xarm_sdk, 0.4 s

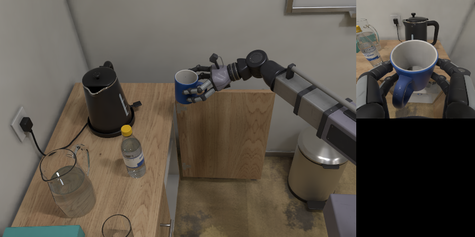R 541 615 900, -4 93 -36, 100 5 0, 71, tips 18 -45 146, 18 41 146, -18 39 146, -18 -43 146. Camera -369 512 1693, 69 11 -72, 9 -99 -7
arm.set_servo_cartesian([541.4, 615.0, 899.9, 179.2, -69.2, 93.5])
arm.set_gripper_position(476)
arm.move_thumb(18.5, -45.2, 146.3)
arm.move_index(18.4, 41.4, 146.3)
arm.move_middle(-18.4, 39.4, 146.3)
arm.move_ring(-18.4, -42.7, 146.3)

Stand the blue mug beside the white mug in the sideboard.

arm.set_servo_cartesian([541.3, 614.8, 855.7, 179.3, -70.2, 93.5])
arm.set_gripper_position(376)
arm.move_thumb(18.4, -15.8, 140.7)
arm.move_index(18.4, -0.1, 134.4)
arm.move_middle(-18.4, -0.9, 133.7)
arm.move_ring(-18.4, -1.2, 134.6)
